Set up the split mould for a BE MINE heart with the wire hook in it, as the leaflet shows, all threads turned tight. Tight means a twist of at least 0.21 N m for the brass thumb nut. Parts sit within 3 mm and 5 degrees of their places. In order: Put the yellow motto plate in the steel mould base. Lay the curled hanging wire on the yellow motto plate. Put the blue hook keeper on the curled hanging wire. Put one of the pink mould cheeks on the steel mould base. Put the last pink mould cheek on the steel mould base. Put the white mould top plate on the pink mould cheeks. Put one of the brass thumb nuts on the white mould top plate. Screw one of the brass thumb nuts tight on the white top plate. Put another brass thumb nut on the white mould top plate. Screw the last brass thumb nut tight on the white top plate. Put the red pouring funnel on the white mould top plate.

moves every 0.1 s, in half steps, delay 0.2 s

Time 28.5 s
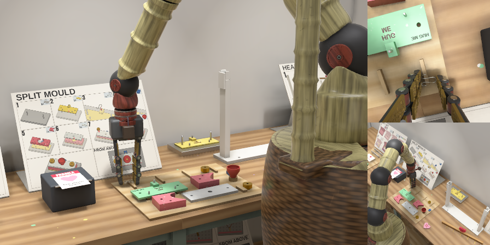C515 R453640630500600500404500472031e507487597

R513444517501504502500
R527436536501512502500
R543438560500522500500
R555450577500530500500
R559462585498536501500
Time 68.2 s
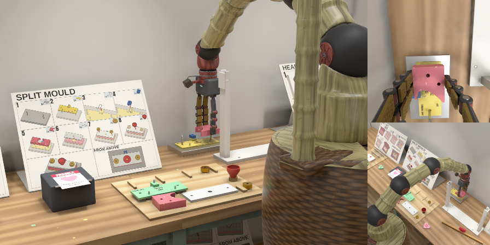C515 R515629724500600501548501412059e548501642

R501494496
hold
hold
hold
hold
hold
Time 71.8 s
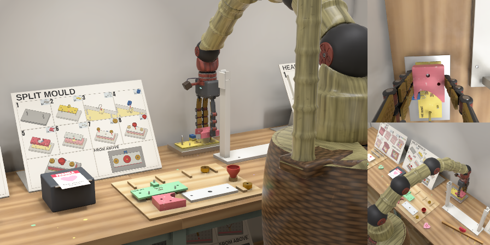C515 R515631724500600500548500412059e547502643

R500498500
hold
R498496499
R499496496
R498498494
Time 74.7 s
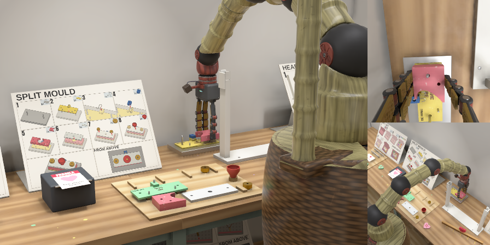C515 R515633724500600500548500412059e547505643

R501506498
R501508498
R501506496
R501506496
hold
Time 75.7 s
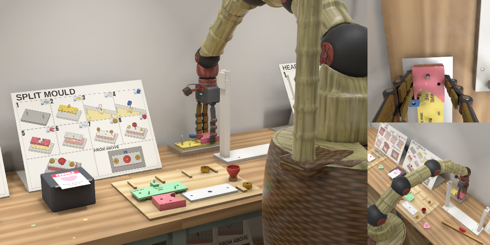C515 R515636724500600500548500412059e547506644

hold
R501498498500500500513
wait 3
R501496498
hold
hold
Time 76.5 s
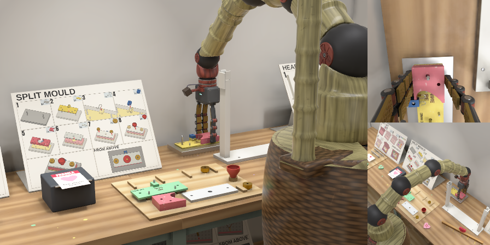C515 R515636724500600500548500412070e547506644

hold
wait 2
R501486496
R500472494
R492450486
R481438472
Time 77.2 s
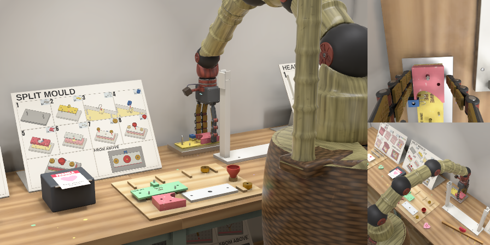C515 R515635724500600500548500412072e547504643

R463438448
R448452426
R439464410498502501500
R442468405
R448476399
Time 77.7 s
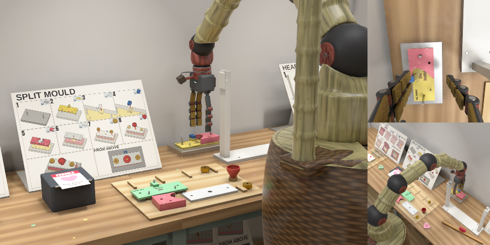C515 R507622712500600501548501412072e543490633

R454480395498502501500
R463484390
R469486390498502501500
R477490388498502501500
R482492386498504501500
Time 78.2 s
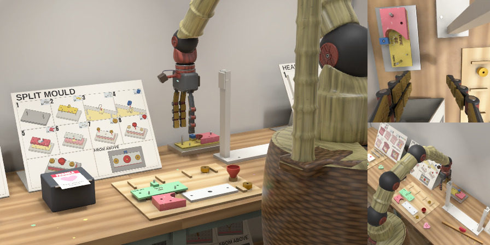C515 R494617685500600501546501411072e537477618

R486494385
R491496386
R492498385498502501500
R492498385
R492498385498502499500
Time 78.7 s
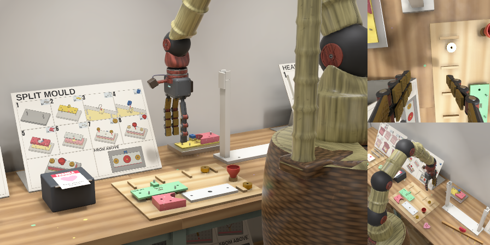C515 R489617656500600501544501410072e535467603

R491498386498502499500
R491500386498504501500
R492502385
R492504385498502501500
R492508385
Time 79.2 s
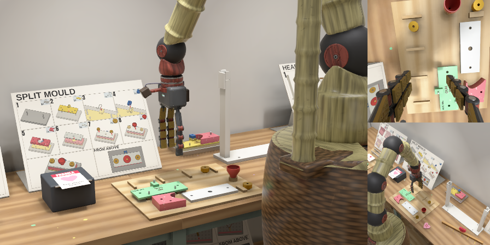C515 R486617626500600501542501409072e532462588

R493514387498502501500
R494522391
R494532410
R496542432
R499542461
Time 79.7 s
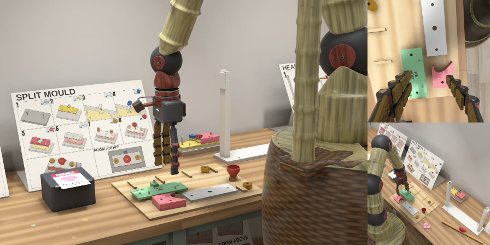C515 R483622598500600501541501409072e527461575

R499534484
R501518498
hold
R502496499
hold
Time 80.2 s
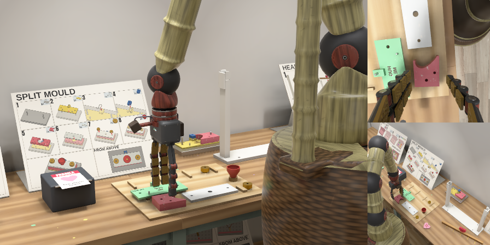C515 R482630591500600500541501409072e522466574

R502498499500502500495
R501508504
R502518506
R504530505
R504536505500500500500
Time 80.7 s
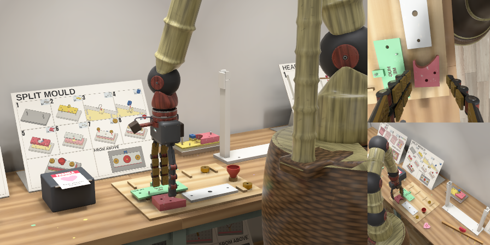C515 R482632591500600500540500408072e521468575

R503532503
R502524499
R502510499
hold
hold
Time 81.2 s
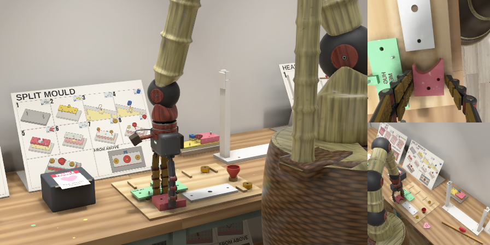C515 R482640592500600500540500408067e517474577

hold
hold
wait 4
R502498501500500500484
hold
hold
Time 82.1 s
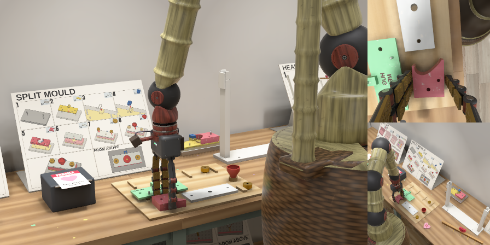C515 R483640592500600500540500408067e517474577

hold
hold
hold
hold
hold
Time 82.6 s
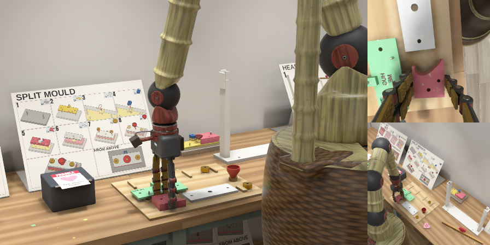C515 R483640592500600500540500408059e517474577

hold
hold
R502478499
R504460505
R504440526
R509434552
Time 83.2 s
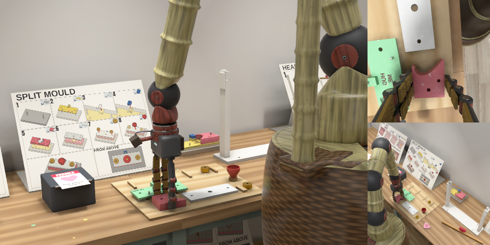C515 R482638592500600500540500408059e519471577

R508438583498500501500
R512452603
R513464613500498500500
R514470615
R512472615502498499500
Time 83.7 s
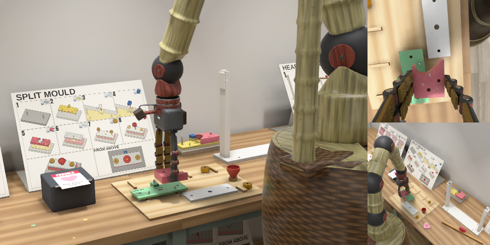C515 R485624610499600499540499408059e529464586

R514474615502498499500
R514476617502496499500
R516480616
R514482617502498499500
R514482617502496499500
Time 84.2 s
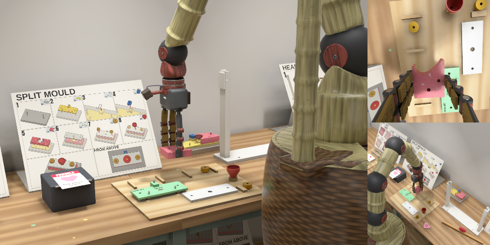C515 R488618640500600499542499409059e534466599

R514484617
R514488617
R514492617502498501500
R514494617
R514496617502496501500
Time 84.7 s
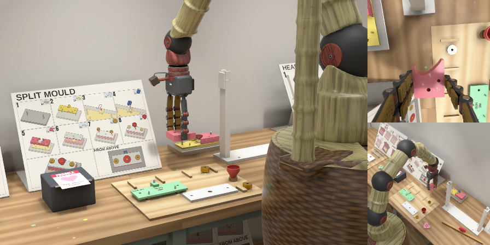C515 R491615670500600499544499410059e536473614

R514498617
R514504615
R513512611502498499500
R511526593
R510538568
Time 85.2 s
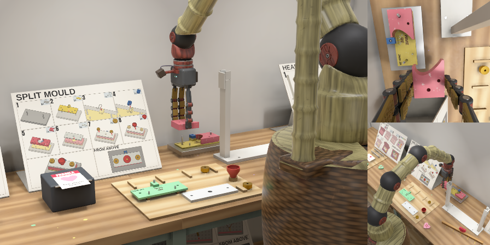C515 R495616701500600498546499411059e538488630

R507540538
R504534513
R500516500
R501504496502500501500
hold
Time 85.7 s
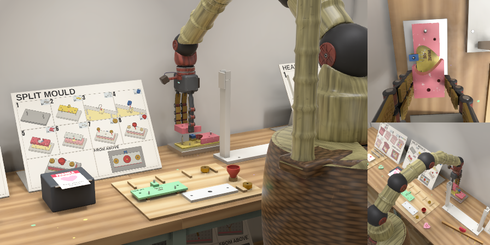C515 R496625714500600499547499412059e538499637

hold
hold
hold
R501498498
R502502499500498500500
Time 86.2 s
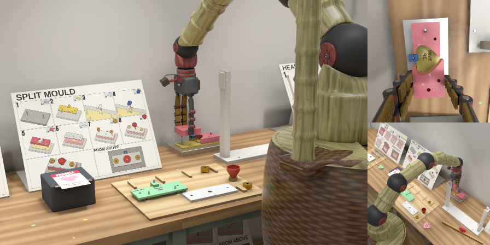C515 R496626714500600500547500412059e538499637

R502506499
R502508499
R502508499502500499500
R501504498
R501502498
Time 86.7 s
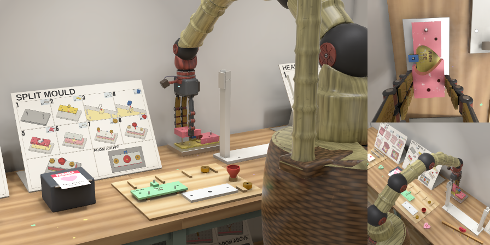C515 R496628714500600500547500412059e537500637

hold
R501502498
R501504498
R501510498500502500500
R501514498
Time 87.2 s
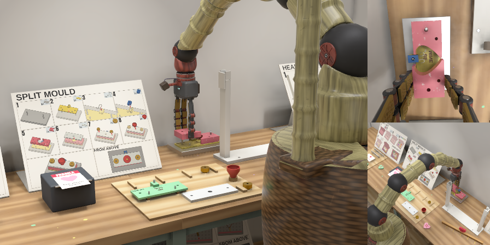C515 R496629714500600500548500412059e537501637

R502498499500500500500
R501496498
hold
hold
hold
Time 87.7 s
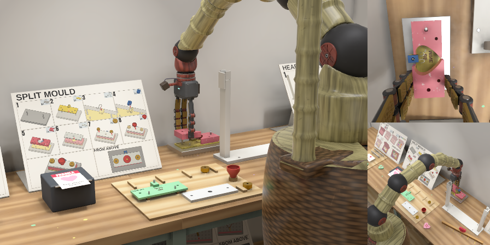C515 R496629714500600500547500412059e537501637

hold
hold
R501498498
hold
R502498499
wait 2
R499498498
hold
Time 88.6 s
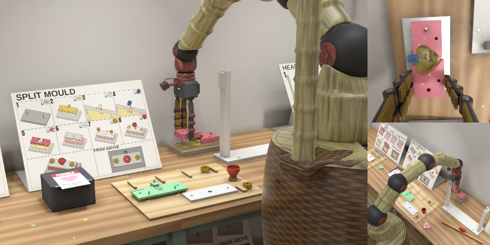C515 R496629714500600500547500412059e537501637

R501498496
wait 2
R504496499
hold
R504496501
hold
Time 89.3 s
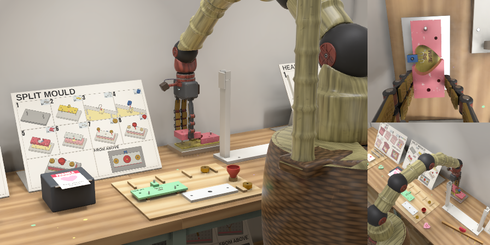C515 R496629714500600500547500412059e537501637

R501500502
hold
R500498500
R499496498
R499496496
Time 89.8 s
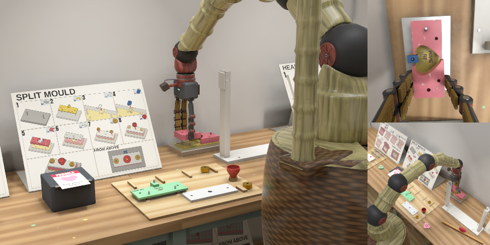C515 R496630714500600500547500412059e537502637

hold
R503496495
R505498496
R506500498
R504500501
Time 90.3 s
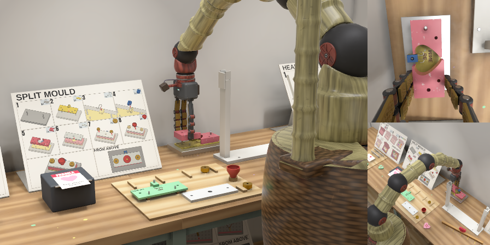C515 R496630714500600500547500412059e537501637

R502498501
R501498504
R501498502
R500500500
hold
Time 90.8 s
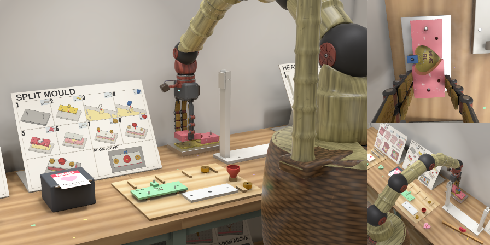C515 R496631714500600500547500412059e537502638

R498498499
R499496498
R501498498
hold
hold
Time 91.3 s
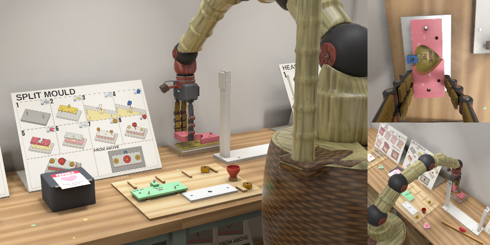C515 R496631714500600500547500412059e537502638

hold
hold
R501496498498502499500
R503498497
R503502497
R503506497
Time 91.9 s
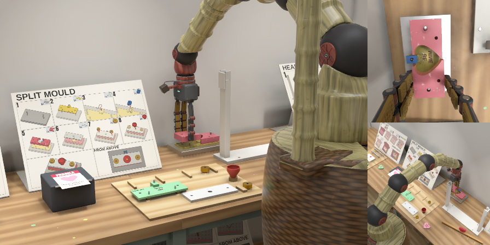C515 R496631714501600499546499411059e537503638

R501508498
R502508499
R502506499
R502506499
R503508497
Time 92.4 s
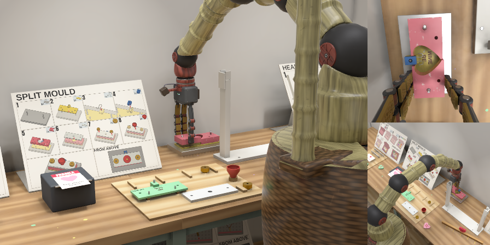C515 R496634714501600499546499411059e537505639

R503508497
R502506499
R502506499
hold
hold
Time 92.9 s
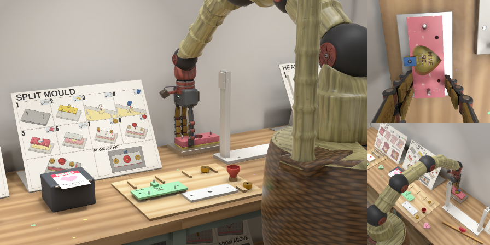C515 R496636714501600500546499411059e536506639

R502498499500500500500
hold
hold
hold
R501496498
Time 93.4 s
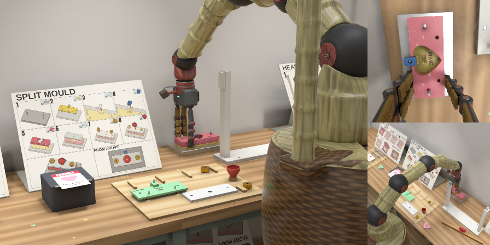C515 R496636714501600500546500411059e536506639

hold
hold
hold
R502496499500500500513
hold
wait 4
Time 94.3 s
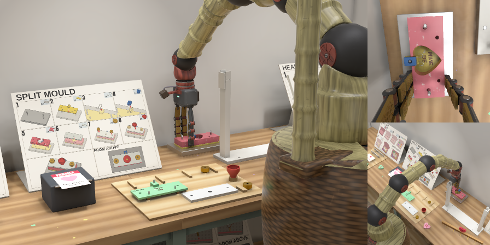C515 R496636714501600500546499411064e536506639

hold
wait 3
R503496495498500501500
hold
hold
R501494498
